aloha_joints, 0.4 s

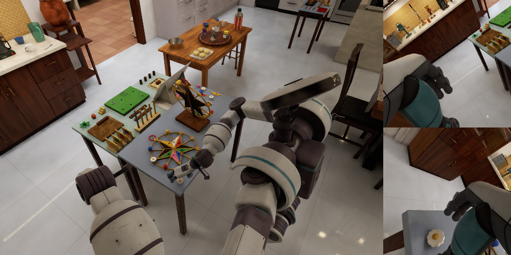R joints 69 24 -98 119 12 -71 49, 483 143 865, 28 -13 -95, 61 79 7, 84, tips 21 5 154, 33 110 155, 9 108 155. L joints 77 108 -47 118 96 -66 15, 464 582 1333, 4 0 -100, -100 0 -4, 50, tips 21 -23 153, 34 -93 155, 9 -93 155. Torso joints 548. Base. Camera -61 690 2085, 44 -54 -71, -79 -62 -2
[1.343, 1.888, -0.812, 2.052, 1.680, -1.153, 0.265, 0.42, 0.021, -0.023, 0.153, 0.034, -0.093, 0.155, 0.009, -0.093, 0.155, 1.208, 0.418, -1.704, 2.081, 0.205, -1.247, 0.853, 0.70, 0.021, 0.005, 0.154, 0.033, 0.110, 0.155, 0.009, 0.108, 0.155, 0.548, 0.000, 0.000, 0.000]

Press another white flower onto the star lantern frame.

[1.342, 1.887, -0.813, 2.052, 1.679, -1.153, 0.266, 0.42, 0.021, -0.022, 0.153, 0.034, -0.093, 0.155, 0.009, -0.093, 0.155, 1.174, 0.323, -1.789, 2.063, -0.029, -1.464, 0.857, 0.48, 0.021, 0.020, 0.154, 0.033, 0.096, 0.155, 0.009, 0.097, 0.155, 0.549, 0.000, 0.000, 0.000]
